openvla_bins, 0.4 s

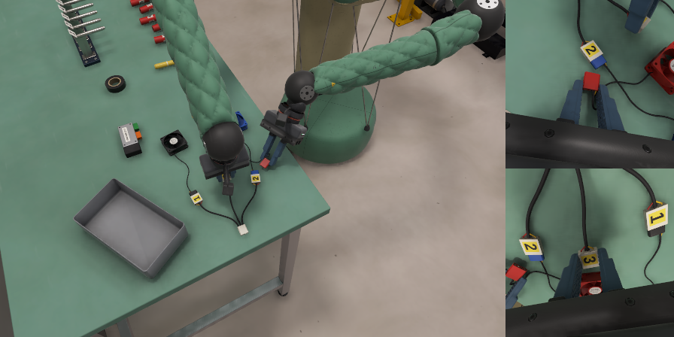R -71 17 987, -4 37 93, -94 31 -17, 23. L 44 -28 1029, -39 84 38, -77 -52 37, 20. Camera 1720, -3 -55 -84

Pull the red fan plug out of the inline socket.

123 135 141 126 120 115 0 128 126 134 137 134 124 0
